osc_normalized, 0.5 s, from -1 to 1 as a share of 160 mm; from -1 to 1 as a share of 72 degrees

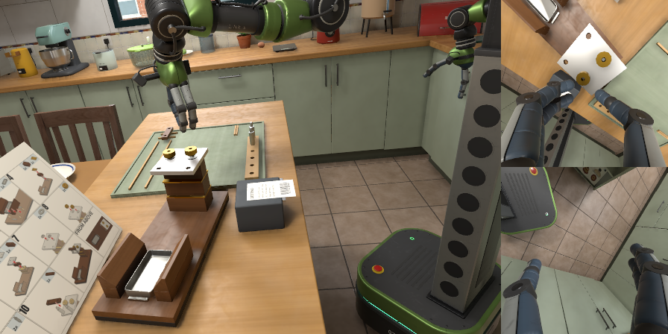R 150 -224 954, 42 -2 -91, 91 -5 42, 126, tips 0 -75 146, 12 74 147, -12 74 147. L 268 804 1113, -12 2 -99, 98 -17 -12, 30, tips 0 24 145, 12 -23 147, -12 -23 146. Base. Camera -436 1138 1386, 72 -51 -47, -63 -77 -11

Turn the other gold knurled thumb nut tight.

[0.002, 0.008, 0.003, 0.000, 0.000, 0.000, -1.00, 0.000, 0.000, 0.000, 0.000, 0.000, 0.000, 0.000, 0.000, 0.000, 0.003, 0.014, -0.011, 0.000, 0.000, 0.000, 0.52, 0.000, 0.000, 0.000, 0.000, 0.000, 0.000, 0.000, 0.000, 0.000, 0.000, 0.000, 0.000]
